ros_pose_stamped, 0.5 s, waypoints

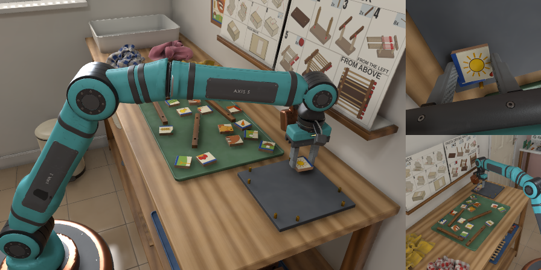R 763 -506 53, 0 1 -100, -92 38 0, 48. Camera 69 -945 646, 51 67 -55, 80 -61 0
pose: {position: {x: 0.7631, y: -0.5063, z: 0.0532}, orientation: {x: -0.555, y: 0.832, z: 0.002, w: 0.002}}
gripper: {position: 0.0476}

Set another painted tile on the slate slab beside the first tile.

pose: {position: {x: 0.7729, y: -0.5356, z: 0.0475}, orientation: {x: -0.601, y: 0.799, z: 0.001, w: -0.002}}
gripper: {position: 0.0456}
